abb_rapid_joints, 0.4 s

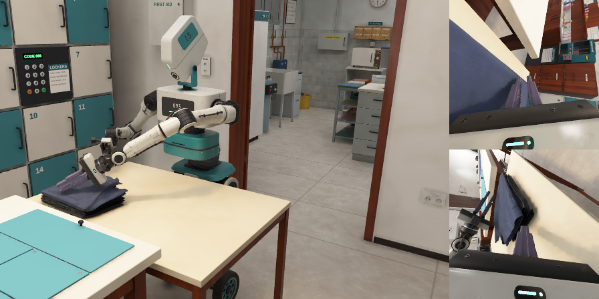R joints -17 46 1 133 -129 46 83, 451 -207 48, 70 48 -52, -42 -31 -85, 0. L joints 95 -1 -132 54 -55 -1 88, 728 -108 87, 64 -61 -47, 34 -32 88, 16. Torso joints 309. Base. Camera 1634 1294 725, -79 -54 -29, -57 82 3
T_ROB_R: MoveAbsJ [-16.8,46.0,1.0,132.9,-128.9,46.2,83.2], vmax, fine, tool0;
T_ROB_R: g_MoveTo 0.0;
T_ROB_L: MoveAbsJ [94.9,-0.7,-132.3,53.7,-55.4,-1.3,87.9], vmax, fine, tool0;
T_ROB_L: g_MoveTo 15.7;
Set_torso [309.4];
Set_base [0.0,0.0,0.0];

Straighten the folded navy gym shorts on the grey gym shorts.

T_ROB_R: MoveAbsJ [-15.0,34.9,-6.2,136.1,-148.0,52.3,91.6], vmax, fine, tool0;
T_ROB_R: g_MoveTo 0.1;
T_ROB_L: MoveAbsJ [93.0,-2.2,-133.4,51.6,-54.8,-2.5,88.0], vmax, fine, tool0;
Set_torso [308.3];
